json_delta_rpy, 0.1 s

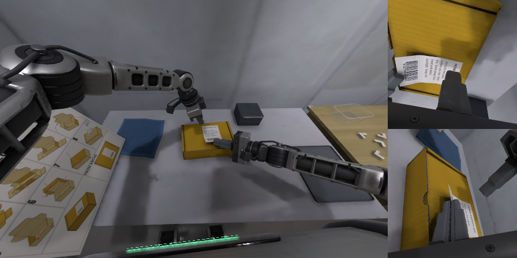R 403 -129 104, 55 77 -32, 50 0 87, 0. L 498 -74 130, 0 -34 -94, 100 1 -1, 0. Base. Head -5 50. Camera 116 -7 545, 63 -6 -77, -9 -100 0

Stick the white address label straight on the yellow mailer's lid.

{"right": {"position": {"x": -0.3, "y": 0.1, "z": -1.9}}, "left": {"position": {"x": 2.5, "y": -10.0, "z": -10.3}}}
